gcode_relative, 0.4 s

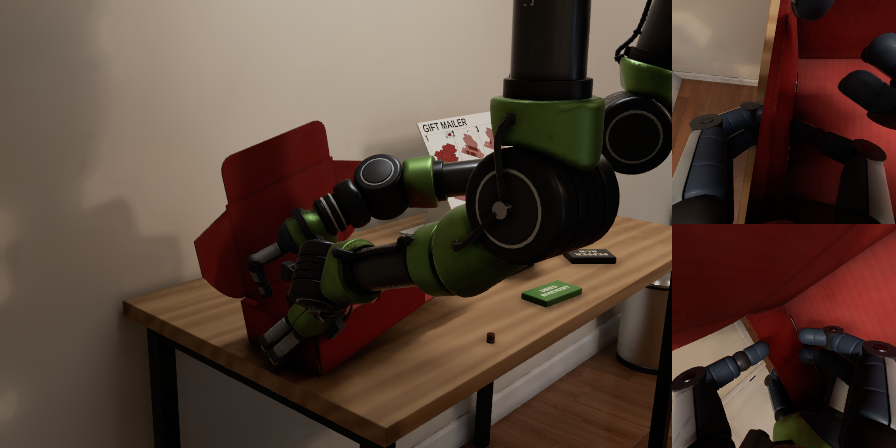R 537 107 81, 34 26 -90, -39 -84 -38, 28, tips 0 -23 129, 12 22 130, -12 22 131. L 502 128 15, 64 3 -76, 3 -100 -1, 3, tips 0 11 124, 12 -10 131, -12 -8 131. Base. Camera -264 811 501, 67 -69 -27, -72 -70 1

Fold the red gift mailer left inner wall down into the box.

T1 G91 G1 X-7.0 Y-1.5 Z0.7 A1.0 B7.0 C-4.8 S27.2
T2 G91 G1 X0.7 Y-2.8 Z-0.5 A10.3 B-2.0 C0.1 S0.0
